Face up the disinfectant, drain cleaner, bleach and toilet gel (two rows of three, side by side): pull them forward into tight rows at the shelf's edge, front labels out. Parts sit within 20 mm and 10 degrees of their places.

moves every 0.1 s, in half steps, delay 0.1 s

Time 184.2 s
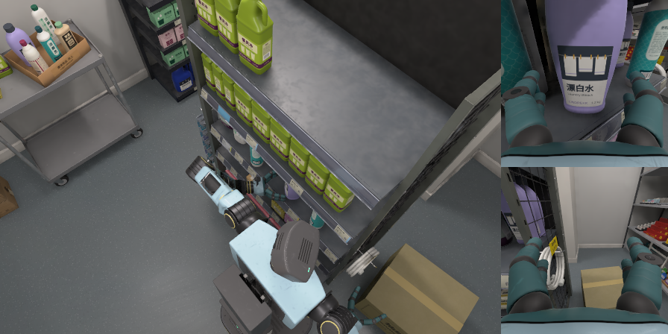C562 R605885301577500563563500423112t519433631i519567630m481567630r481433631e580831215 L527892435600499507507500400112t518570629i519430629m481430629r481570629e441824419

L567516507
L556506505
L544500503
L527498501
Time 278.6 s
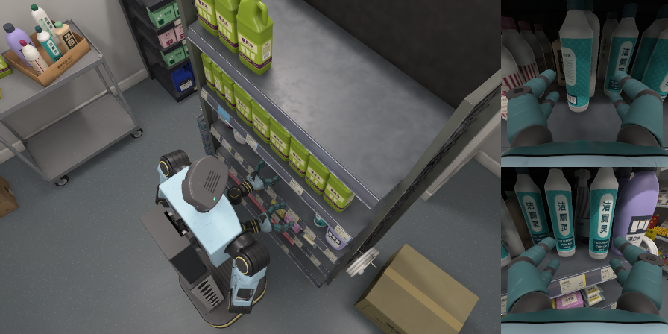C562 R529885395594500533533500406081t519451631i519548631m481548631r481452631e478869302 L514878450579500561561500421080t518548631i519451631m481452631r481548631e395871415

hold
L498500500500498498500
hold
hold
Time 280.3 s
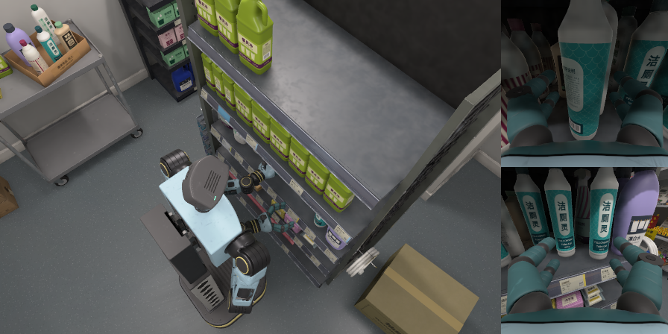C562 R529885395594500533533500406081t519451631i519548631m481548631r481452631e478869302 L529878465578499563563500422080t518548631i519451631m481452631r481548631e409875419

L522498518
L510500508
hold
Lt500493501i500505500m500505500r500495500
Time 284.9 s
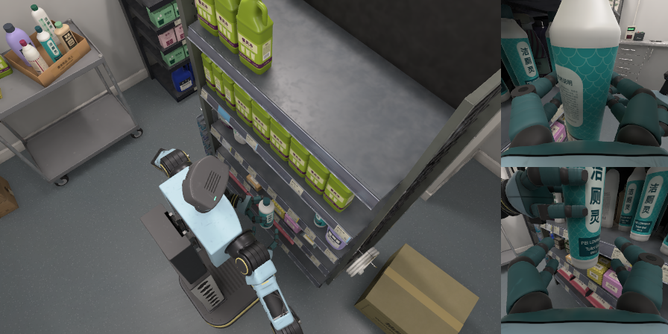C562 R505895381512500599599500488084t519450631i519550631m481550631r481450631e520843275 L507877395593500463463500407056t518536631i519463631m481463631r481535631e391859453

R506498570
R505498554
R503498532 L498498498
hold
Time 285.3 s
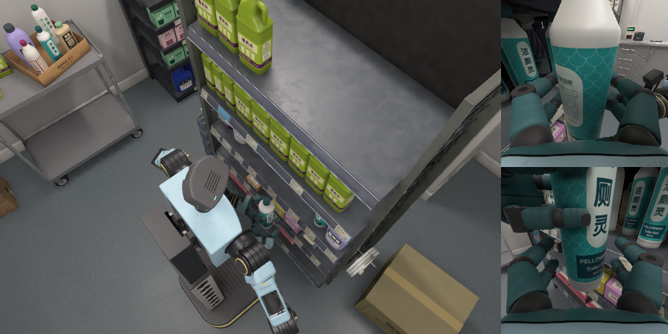C562 R506895393512500599599500488084t519450631i519550631m481550631r481450631e517850279 L507877395593500463463500407056t518536631i519463631m481463631r481535631e391859453

hold
Rt500505500i500494500m500495500r500506500
R498500500t500511500i500488500m500489500r500512500
Rm500489500
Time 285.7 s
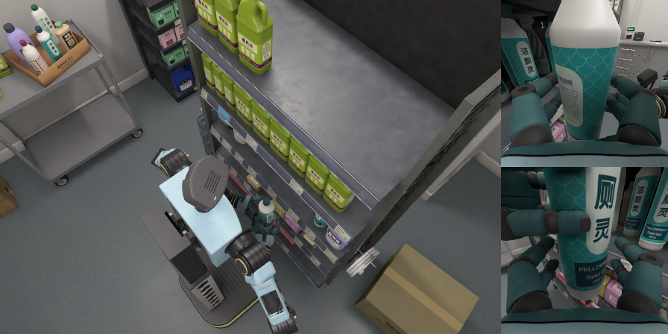C562 R507895395512500599599500488082t519451631i519549631m481549631r481451631e517851280 L507877395593500463463500407056t518536631i519463631m481463631r481535631e391859453

Rt500511500i500488500m500489500r500512500
Rt500511500i500489500m500489500r500511500
Rt500503500i500495500m500495500r500505500
Rt500510498i500482497m500483497r500517497
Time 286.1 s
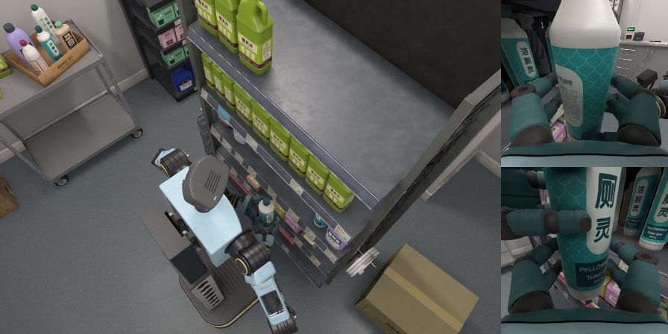C562 R506895395512500599599500488058t519463632i519537631m481538631r481463631e517851280 L507877395593500463463500407056t518536631i519463631m481463631r481535631e391859453

Rt500519495i500468492m500469492r500531492
Rt500524494i500463488m500463489r500537488
Rm500465489
hold
Rr500535489
Ri500465489
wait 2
L498500500t500488498i500518497m500518497r500482497
Lt499500500i500499500m500499500r500499500
Lt500502500i500498500m500498500r500502500
Lt500504500i500496500m500496500r500504500
Lt501510500i500490500m500490500r500510500
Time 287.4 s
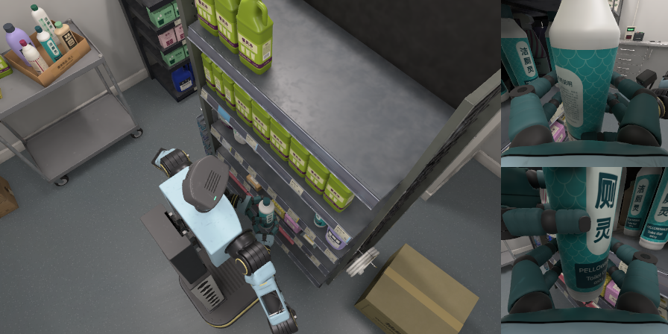C562 R507895395511501599599500489055t519464631i519535631m481535631r481465631e517851280 L507877395593500462462500407061t518538631i519461631m481461631r481538631e391859453

Lt501512500i500489500m500489500r500512500
Lt500508501i500493500m500493500r500509500
Lr500504500
Lt500499500
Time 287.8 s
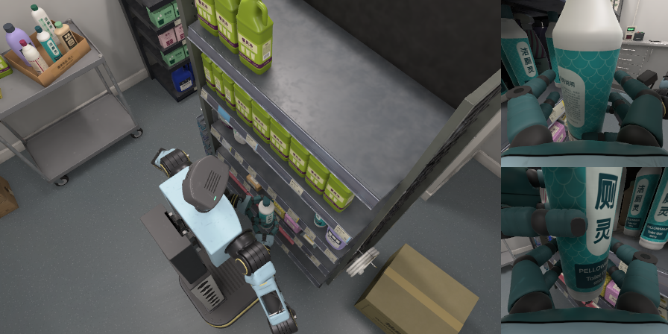C562 R506895395512500599599500488055t519464631i519535631m481535631r481465631e517851280 L507877395593500463463500407081t518549631i519452631m481452632r481549631e391859453

Lr500499500
R498496500 L490498502
R498494500 L477498509
L457498517
L434500526
L419500531
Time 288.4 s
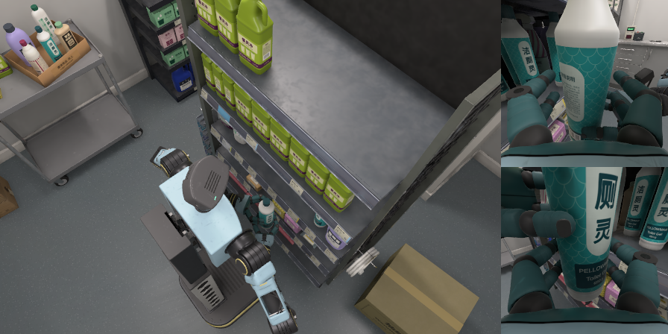C562 R507895395512500599599500488055t519464631i519535631m481535631r481465631e517851280 L504877396593501463463500407080t519548631i519452631m481452632r481548631e390857455

L413500534
L419498531
L432498526
L451498518
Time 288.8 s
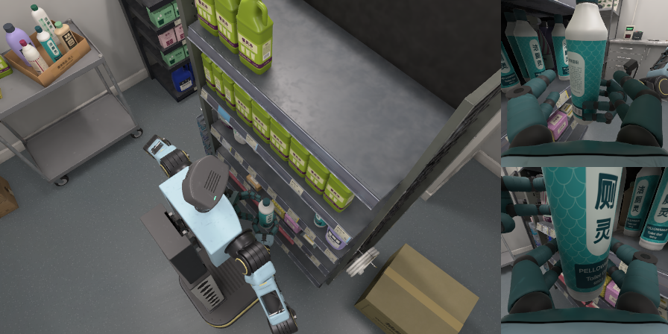C562 R506895396512500599599500488055t519464631i519535631m481535631r481465631e517851280 L491877401593501463463500407080t519548631i519452631m481452632r481548631e384845464

hold
hold
hold
hold
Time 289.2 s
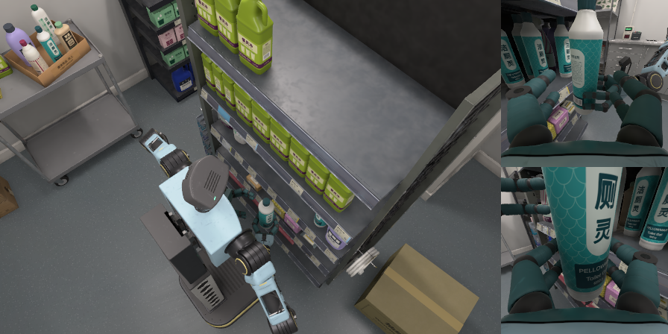C562 R506895395512500599599500488055t519464631i519535631m481535631r481465631e517851280 L485877404593501462462500407080t519548631i519452631m481452632r481548631e382840466

hold
hold
hold
R500496498
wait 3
R505496497500508500500 L497500505500494498500
R511496496500518500500e485506497 L494500509502488498500
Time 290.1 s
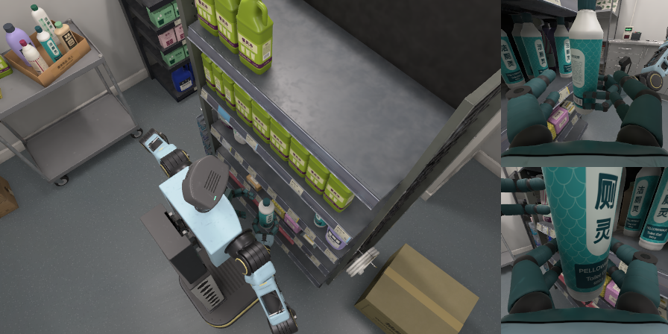C562 R507895395512500599599500488055t519464631i519535631m481535631r481465631e517851280 L485876404593500463463500407080t519548631i519452631m481452632r481548631e382840466

R519496492500530500500e468512494 L491500518502478500500
R524498489500538500500e452516494 L489500525500470500500
R530498486500546498500e438518495 L486508531500462500500
R534498485500550498500 L485520538500454500500
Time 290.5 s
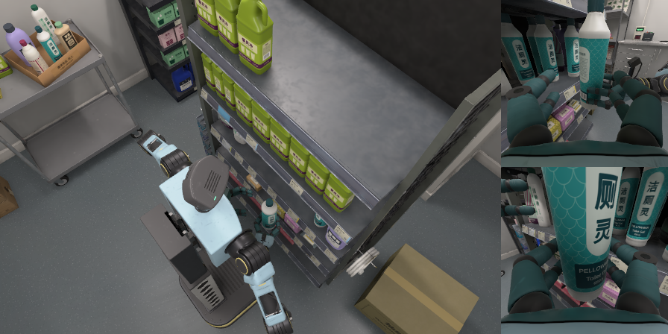C562 R510894394527500596596500473055t519464631i519535631m481535631r481465631e513852280 L484877407596500474474500404080t519548631i519452631m481452631r481548631e380840465

R536498486500552500500 L486534540500450500500
R538498486500552500500 L486542542500448500500
R538498486500554500500 L484542542500450500500
R538498486500554500500 L484534540500450502500
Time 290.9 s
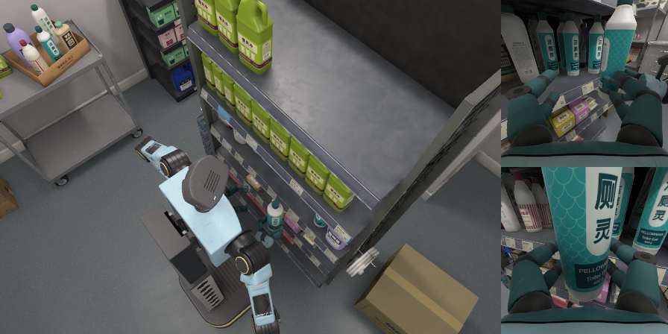C562 R517894392553500585585500447055t519464631i519535631m481535631r481465631e502856280 L482881414600499500500500400080t519548631i519452631m481452631r481548631e377844459

R536496486500554500500 L485522538500454502500
R536496486498552500500 L488512533500458502500
R536498486498552500500 L491506526500466500500
R538498488500552500500 L492502520500474500500
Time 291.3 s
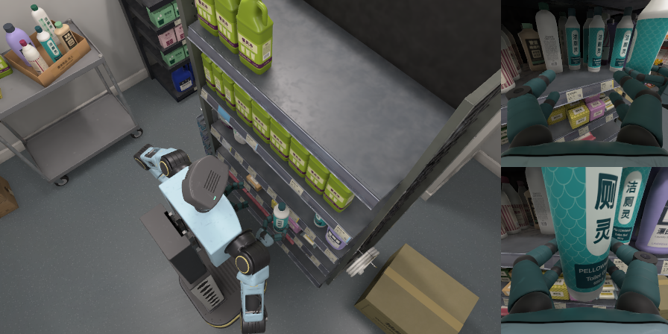C562 R523894389575500566566500425055t519464631i519535631m481535631r481465631e491860284 L480885421597500524524500403080t519548631i519452631m481452631r481548631e375849452

R538498488500554500500 L495500513500484500500
R538498488500554500500
R539496490500552500500
R537498490500552500500
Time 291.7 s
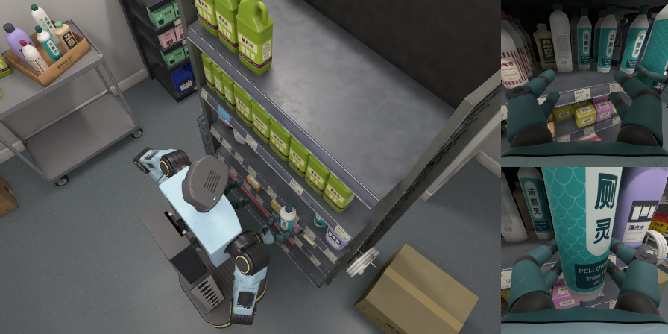C562 R530894387591500542542500409055t519464631i519535631m481535631r481465631e480865292 L479885423595500533533500405080t519548631i519452631m481452631r481548631e375850448

R535498491500548500500
R531496492500542500500
R525496493500534502500
R519496494500526502500
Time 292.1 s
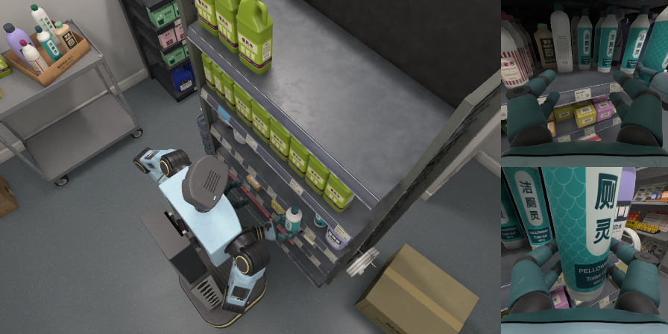C562 R536894385598499517517500402055t519464631i519535631m481535631r481465631e474868303 L479885424594500533533500406080t519548631i519452631m481452631r481548631e375850448

hold
hold
hold
hold
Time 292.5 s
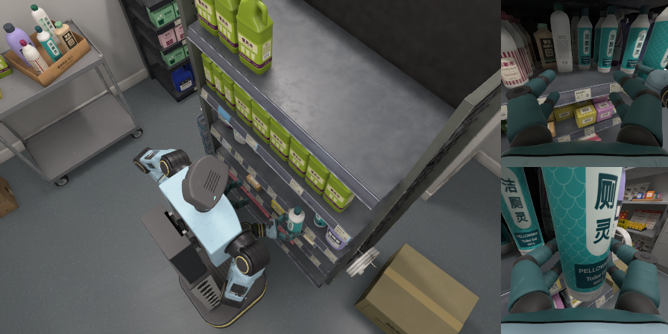C562 R538894384600500509509500400055t519464631i519535631m481535631r481465631e471869308 L479885423594500533533500406080t519548631i519452631m481452631r481548631e375850448

hold
hold
R502498500 L502498498
R502500500
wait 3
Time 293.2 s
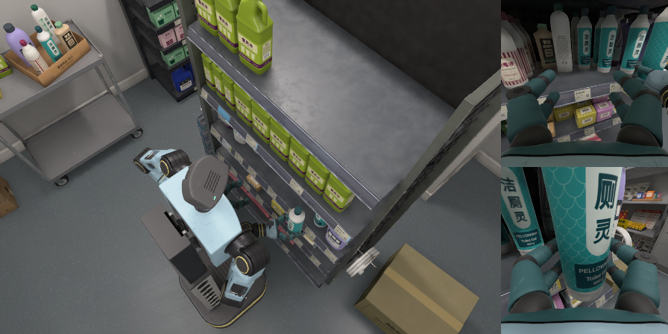C562 R538895384600500508508500400055t519464631i519535631m481535631r481465631e472869308 L480885423594500533533500406080t519548631i519452631m481452631r481548631e375851448

hold
B500506500
B500516500
B500528500
B499538499
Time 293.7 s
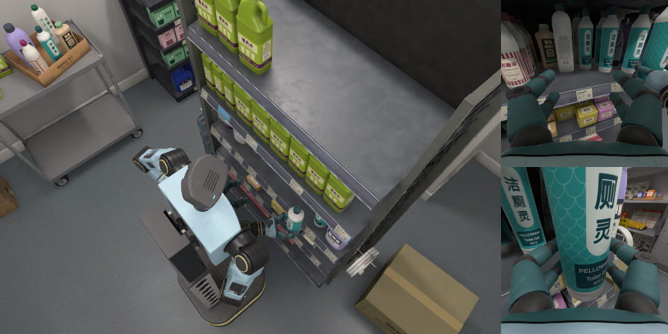C562 R536895387600501509509501400055t519464631i519535631m481535631r481465631e470869311 L478885426594500533533501406080t519548631i519452631m481452631r481548631e373851450

B499547499
L496500503 B499554499
B500559499
B500561499
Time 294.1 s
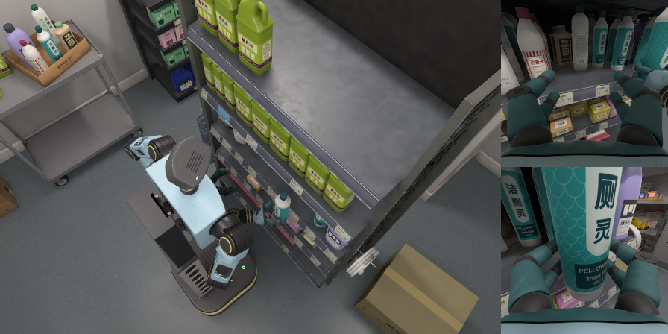C562 R522895403600500508508500400055t519464631i519535631m481535631r481465631e457869325 L464885443595500532532500405080t519548631i519452631m481452631r481548631e361850465

B499561500
B499559500
B499555499
B499548499
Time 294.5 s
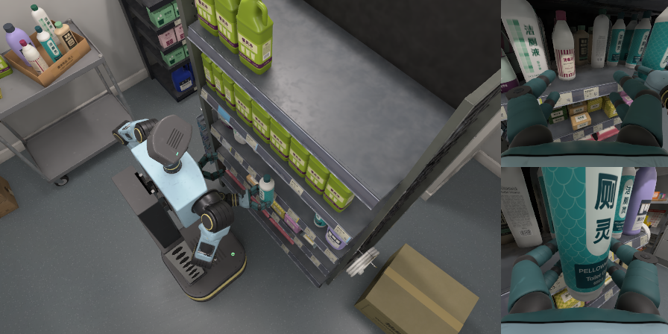C562 R506894424600500508508500400055t519464631i519535631m481535631r481465631e441869345 L448885463595500532532500405080t519548631i519452631m481452631r481548631e345851486

B499539500
B500528500
B500517499
hold
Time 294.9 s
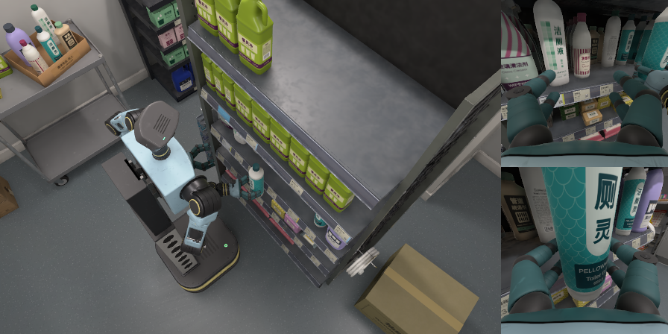C562 R496894435600500508508500400055t519464631i519535631m481535631r481465631e430869359 L438885475595500532532500405080t519548631i519452631m481452631r481548631e334851499

hold
hold
hold
hold
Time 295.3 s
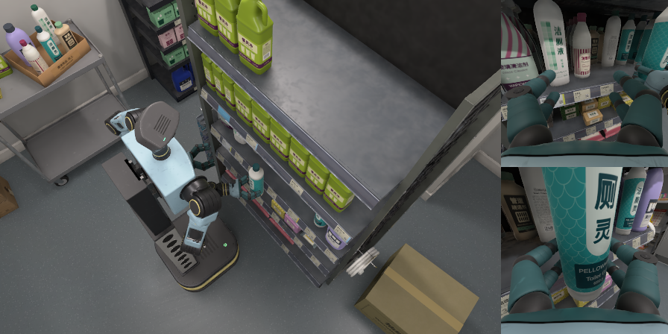C562 R497895435600500508508500400055t519464631i519535631m481535631r481465631e429869360 L438885475595500532532500405080t519548631i519452631m481452631r481548631e333851500

hold
hold
hold
R520498500
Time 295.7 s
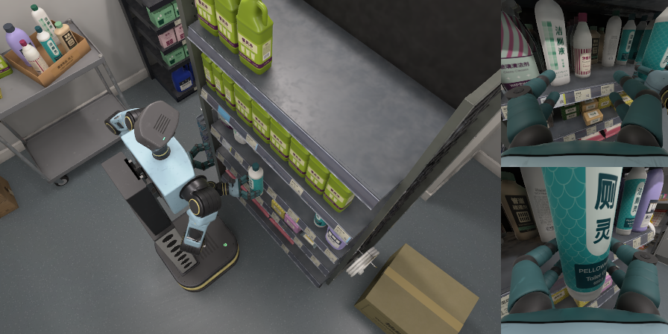C562 R496895436600500508508500400055t519464631i519535631m481535631r481465631e429869360 L438885475595500532532500405080t519548631i519452631m481452631r481548631e333851500

R544498505
R575498509
R599496512
R617496515
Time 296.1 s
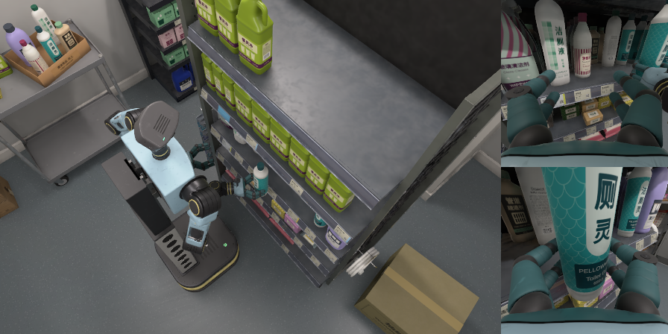C562 R504895436600500508508500400055t519464631i519535631m481535631r481465631e431870361 L438885475595500532532500405080t519548631i519452631m481452631r481548631e333851500

R626496515
R630496516
R632496516e572514534
R628494514
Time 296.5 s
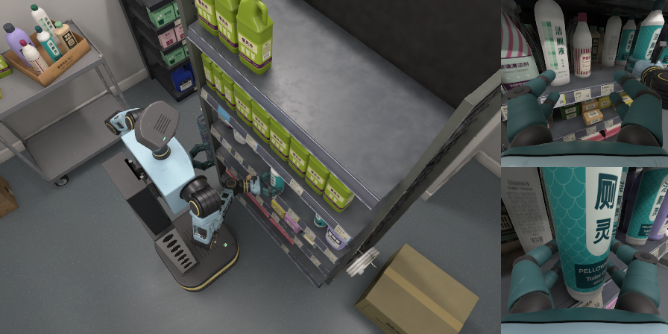C562 R524895439600500508508500400055t519464631i519535631m481535631r481465631e440873366 L438885475595500532532500405080t519548631i519452631m481452631r481548631e333851500

R619494514
R602494512
R584496511
R565496507
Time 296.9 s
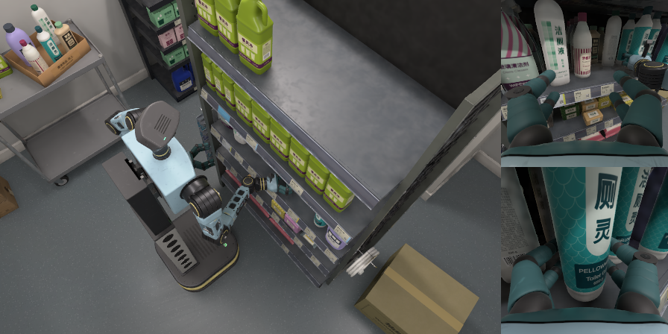C562 R543895442600500508508500400055t519464631i519535631m481535631r481465631e451875372 L438885475595500532532500405080t519548631i519452631m481452631r481548631e333851500

R548496504500498500500
R529500502
R515508501t500517497i500473493m500474494r500528493
Rt500506500i500491499m500491499r500510499
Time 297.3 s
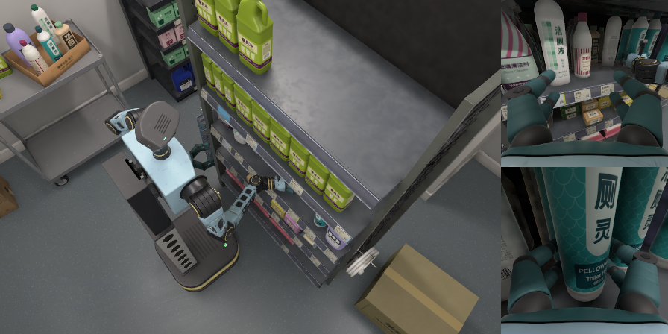C562 R550895443600500508508500400055t519464631i519535631m481535631r481465631e456875375 L438885475595500532532500405080t519548631i519452631m481452631r481548631e333851500

R500504500t500499500i500501500m500501500r500499500
Rt500497500i500503500m500503500r500497500
Rt500495500i500504500m500504500r500495500
Rt500488500i500512500m500512500r500487500
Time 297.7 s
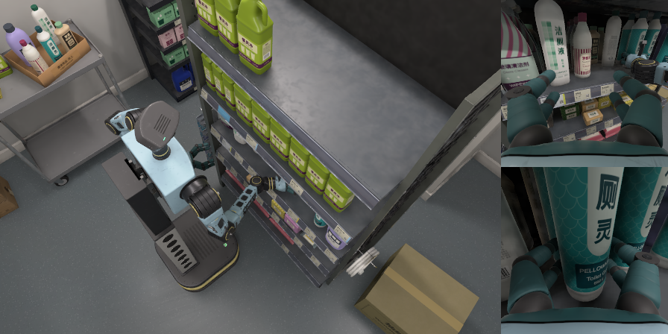C562 R551896443600500508508500400061t519462631i519539631m481538631r481462631e457874376 L438885475595500532532500405080t519548631i519452631m481452631r481548631e333851500

Rt500490500i500513500m500512500r500489500
Rt500494500i500508500m500508500r500493500
Ri500502500m500502500
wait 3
R485498497500498500500
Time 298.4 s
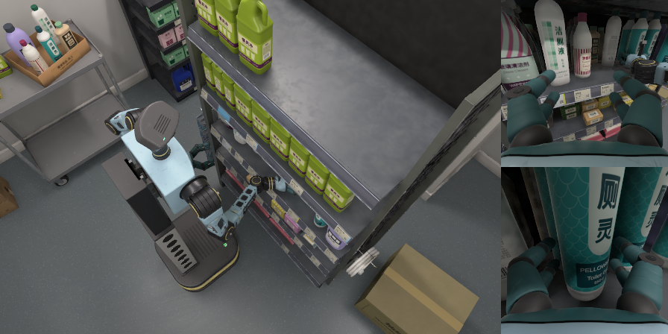C562 R551896443600500509509500400081t519452631i519549631m481549631r481452631e457875376 L438885475595500532532500405080t519548631i519452631m481452631r481548631e333851500

R469498496502496500500
R445500499502494500500
R428498507500490500500t500498500i500501500m500501500r500498500
R415488526500486500500
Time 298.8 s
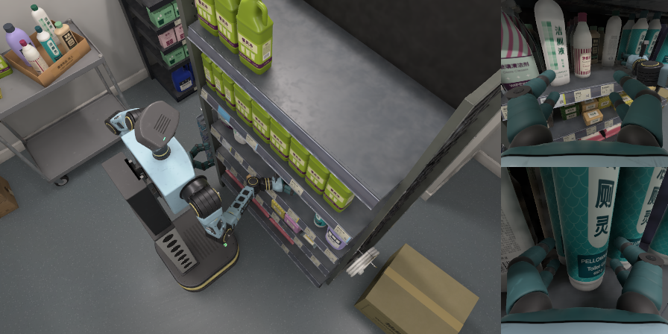C562 R545896443599500511511500401081t519452631i519549631m481548631r481452631e455875374 L438885475595500532532500405080t519548631i519452631m481452631r481548631e333851500

R414474548500482500500t500496500i500504500m500504500r500496500e469500486
R420460568500480500500
R430454576500480500500t500497500m500504500r500496500
R440460576500480498500i500502500
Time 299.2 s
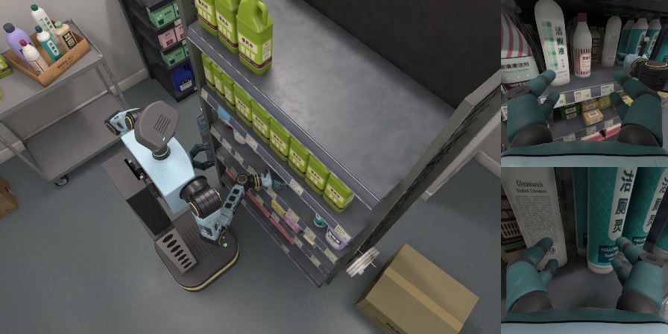C562 R532892451598501520520500402087t519448631i519552631m481551631r481449631e449875371 L438885475595500532532500405080t519548631i519452631m481452631r481548631e333851500

R449472572502480498500
R459486559502482498500
R469494545502486500500
R479498529500490500500
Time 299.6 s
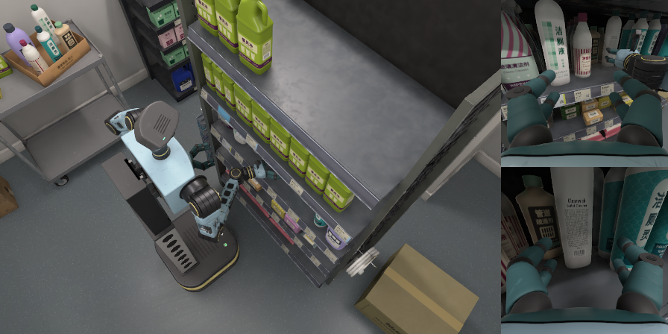C562 R524888462595500530530500405090t519447631i519553631m481553631r481447631e447875374 L438885475595500532532500405080t519548631i519452631m481452631r481548631e333851500

hold
hold
hold
hold
hold
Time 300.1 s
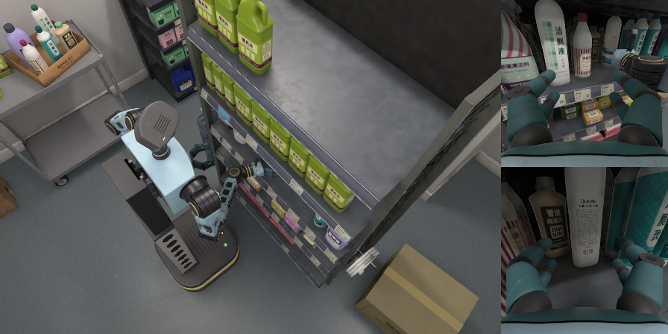C562 R522888465594500533533500406090t519447631i519553631m481553631r481447631e447875375 L438885475595500532532500405080t519548631i519452631m481452631r481548631e333851500

R513498501
R528498508
R548500517
R566500521
R579500525
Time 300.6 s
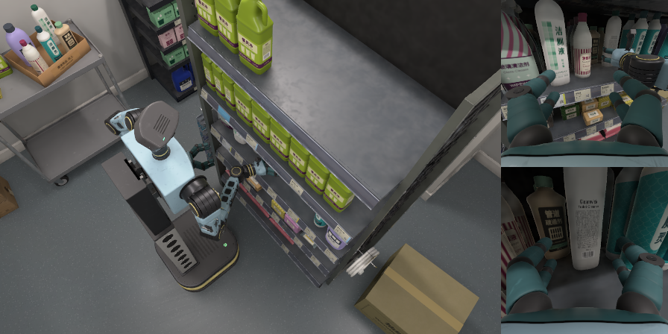C562 R526887467594500533533500406090t519447631i519553631m481553631r481447631e449875377 L438885475595500532532500405080t519548631i519452631m481452631r481548631e333851500

R585500527e556494542
R581498524e555492540
R572498520
R556498515
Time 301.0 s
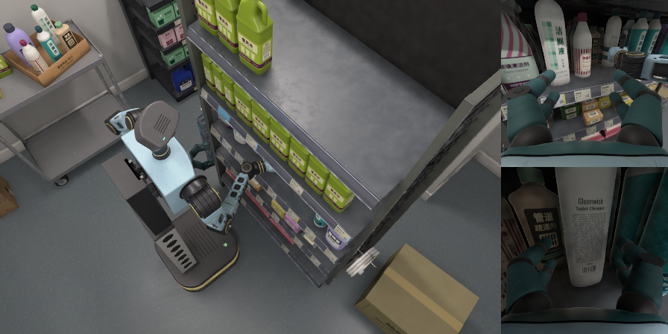C562 R539888471594500533533500406090t519447631i519553631m481553631r481447631e457874384 L438885475595500532532500405080t519548631i519452631m481452631r481548631e333851500

R543498511
R526498507
hold
hold
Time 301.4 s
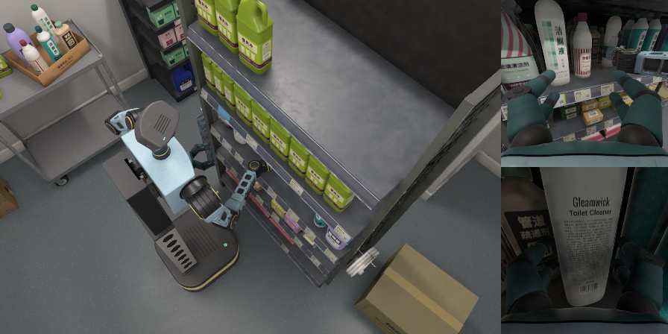C562 R547887473594500533533500406090t519447631i519553631m481553631r481447631e462873388 L438885475595500532532500405080t519548631i519452631m481452631r481548631e333851500

Rt500506500i500494500m500494500r500505500
Rt500512500i500488500m500488500r500511500
Rt500512500
R500500498t500512500i500489500m500489500r500511500
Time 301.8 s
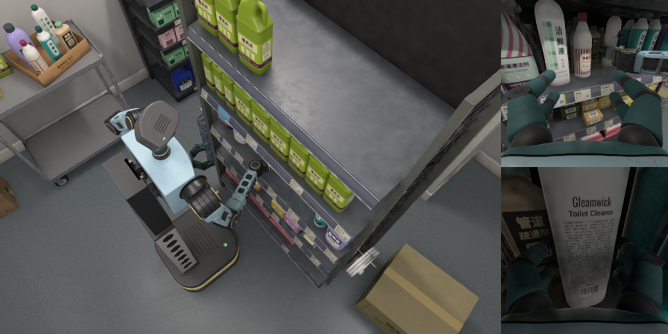C562 R547888474594500533533500406080t519452631i519549631m481549631r481451631e462873388 L438885475595500532532500405080t519548631i519452631m481452631r481548631e333851500

Rt500512500i500501500m500501500r500511500
Rt500499500r500511500
Rt500504500i500491500m500491500r500506500
Rt500512498i500472497m500472497r500517498
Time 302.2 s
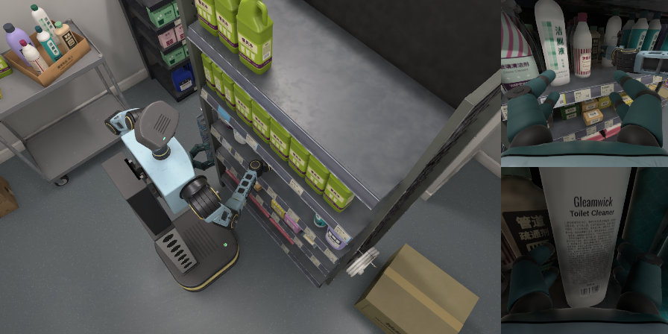C562 R547888474594500533533500406069t519461631i519546631m481546631r481461632e462873388 L438885475595500532532500405080t519548631i519452631m481452631r481548631e333851500

Rt500523495i500460492m500460492r500533492
Rt500525495i500460491m500460491r500537490
R498498498t500525495i500462491r500537489
R500494498t500524495
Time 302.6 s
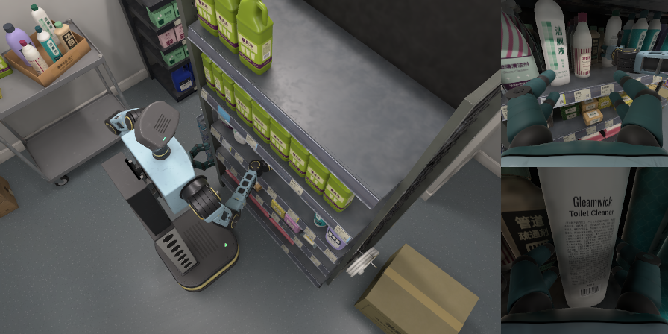C562 R547888474594500533533500406064t519462631i519542631m481543631r481462631e462873388 L438885475595500532532500405080t519548631i519452631m481452631r481548631e333851500

R500490498i500461491r500536490
R499488496
hold
hold
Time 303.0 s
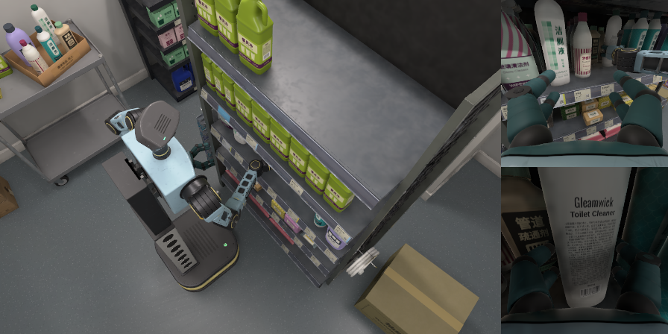C562 R547887474594500533533500406064t519463630i519543631m481543631r481462631e462873388 L438885475595500532532500405080t519548631i519452631m481452631r481548631e333851500

R498494498
hold
hold
R489496486500498500500
R478496472500492500500
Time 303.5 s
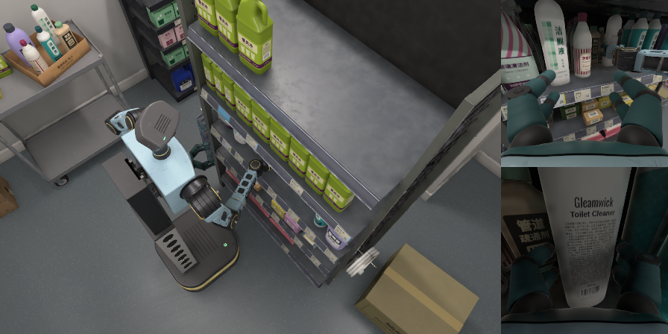C562 R547887474594500533533500406064t519463630i519543631m481543631r481462631e462873388 L438885475595500532532500405080t519548631i519452631m481452631r481548631e333850500

R461498451500486500500
R450496435500482500500
R442496418502478498500
R441496410502474498500e484486364
